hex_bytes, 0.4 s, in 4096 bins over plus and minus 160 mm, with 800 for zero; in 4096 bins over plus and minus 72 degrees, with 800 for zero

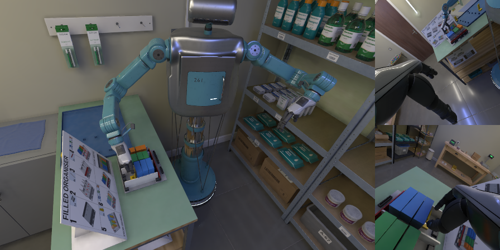R -210 761 601, 18 98 8, 36 1 -93, 17, tips 15 24 124, 15 70 126, 6 43 73. L 495 555 723, 0 100 0, 84 0 55, 96, tips 15 12 123, 21 -106 124, 4 -106 125. Base. Camera 857, 4 63 77, 100 -6 0

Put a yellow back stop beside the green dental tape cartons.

78B34E6B67967C381DD19800800800800800800800800800800800800800800800000800800800800800800800800800800800800
